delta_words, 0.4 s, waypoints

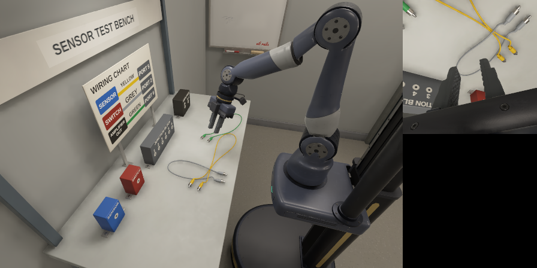R 43 536 681, -30 93 -21, 56 -1 -83, 30. Base. Camera 1583, -1 64 77, 100 2 0

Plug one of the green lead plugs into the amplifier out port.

R left 37 down 79 away 135 tipaway 1 ccw 25 tipright 1 B500500500
